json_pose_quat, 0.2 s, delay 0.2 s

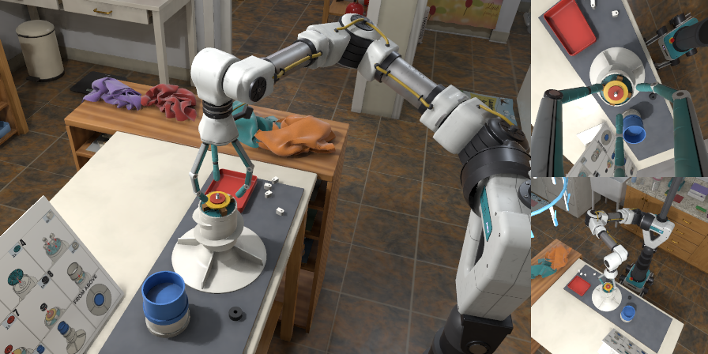R 591 -104 238, 0 0 -100, -46 89 0, 73, tips 0 -43 199, 37 21 200, -37 21 199. Base. Camera 322 717 979, 15 -76 -63, -97 -23 4
{"arm": {"position": [0.591, -0.104, 0.238], "rotation": [0.001, 0.236, -0.972, -0.001], "gripper": 0.073, "thumb": [0.000, -0.043, 0.199], "index": [0.037, 0.021, 0.200], "middle": [-0.037, 0.021, 0.199]}, "base": [0.000, 0.000, 0.000]}

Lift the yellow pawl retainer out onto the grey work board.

{"arm": {"position": [0.593, -0.107, 0.234], "rotation": [0.000, 0.236, -0.972, 0.001], "thumb": [0.000, -0.043, 0.200], "index": [0.038, 0.022, 0.200], "middle": [-0.037, 0.022, 0.199]}}
